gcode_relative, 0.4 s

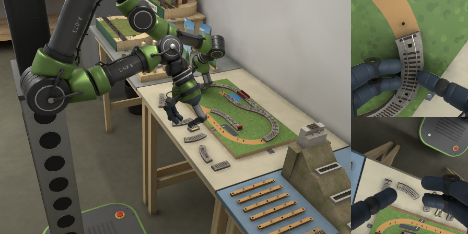R 262 -270 1047, 0 0 -100, -50 87 0, 28, tips 0 -23 129, 12 22 131, -12 22 131. L 575 183 880, -1 2 -100, -36 93 2, 17, tips 0 17 130, 12 -17 131, -12 -16 131. Base. Camera -168 -1045 1663, 38 74 -55, 90 -43 4

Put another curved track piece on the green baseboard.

T1 G91 G1 X0.0 Y0.0 Z0.0 A0.0 B0.0 C0.0 S27.2
T2 G91 G1 X-0.1 Y0.6 Z-3.9 A0.0 B0.0 C0.0 S1.7
